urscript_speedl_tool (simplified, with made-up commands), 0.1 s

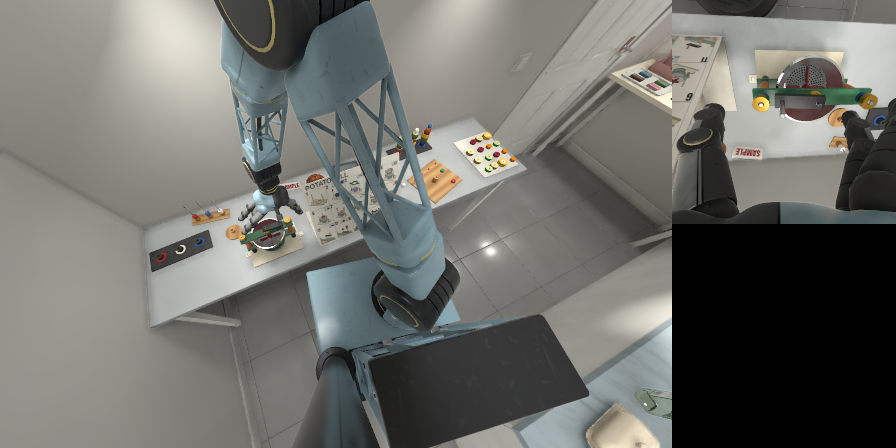R -228 759 416, -8 100 -4, -92 -9 -38, 152, tips 0 -91 177, 30 124 157, 0 89 179, -30 124 157. Base. Camera 983, 0 89 45, 100 0 0

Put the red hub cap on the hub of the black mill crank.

speedl(in_tool([0.005, -0.040, -0.155, 0.00, -0.01, 0.22]), a=5)
rq_move(18)
set_thumb([0.000, 0.034, -0.004])
set_index([0.000, 0.000, 0.000])
set_middle([0.000, -0.033, -0.001])
set_ring([0.000, 0.000, 0.000])
set_base([0.000, 0.000, 0.00])
